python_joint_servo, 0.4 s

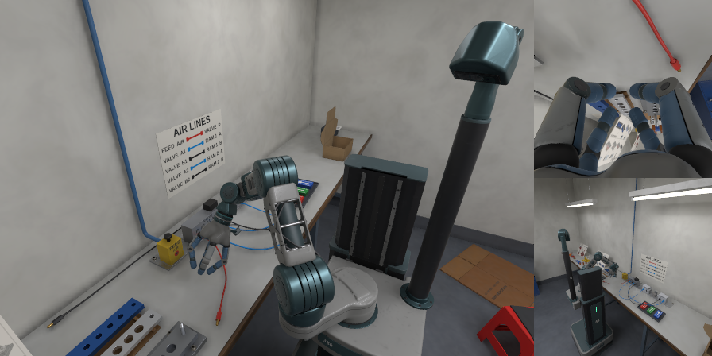R joints 32 98 34 100 -54 49 -121, 154 -457 115, 57 -13 -81, 71 57 41, 34, tips 0 -27 158, 26 0 158, 0 27 157, -26 0 158. Torso joints 552. Base. Camera 662 88 822, -76 -45 -47, -50 87 -1
arm.servo_j([0.555, 1.702, 0.596, 1.752, -0.943, 0.863, -2.103])
arm.gripper.move(0.034)
arm.move_thumb(0.000, -0.027, 0.158)
arm.move_index(0.026, 0.000, 0.158)
arm.move_middle(0.000, 0.027, 0.157)
arm.move_ring(-0.026, 0.000, 0.158)
torso.move(0.552)
base.move(0.000, 0.000, 0.000)

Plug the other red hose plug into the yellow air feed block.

arm.servo_j([0.517, 1.677, 0.614, 1.728, -0.971, 1.021, -2.278])
arm.move_index(0.027, 0.000, 0.158)
arm.move_ring(-0.027, 0.000, 0.158)
